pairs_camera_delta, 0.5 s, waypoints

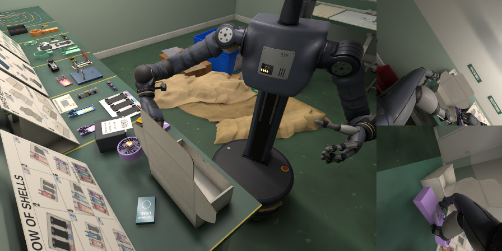R -148 36 844, -36 89 26, 72 45 -53, 39, tips 16 22 124, 23 76 125, 6 76 125, -10 43 56, -22 42 51. L 392 30 663, -98 -16 7, 17 -68 71, 96, tips 15 12 123, 21 -106 124, 4 -106 125, -13 -107 122, -28 -104 102. Base. Camera 670, -2 -75 -66

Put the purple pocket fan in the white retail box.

R: position x=+13 y=-15 z=-20 rotation rx=+0.3 ry=+10.1 rz=+9.3 grip=-15 thumb thumb_x=+2 thumb_y=+32 thumb_z=-11 index index_x=-1 index_y=-18 index_z=-4 middle middle_x=-1 middle_y=-16 middle_z=-5 ring ring_x=+0 ring_y=+0 ring_z=+0 little little_x=+1 little_y=-1 little_z=+1 | L: position x=+0 y=+0 z=+0
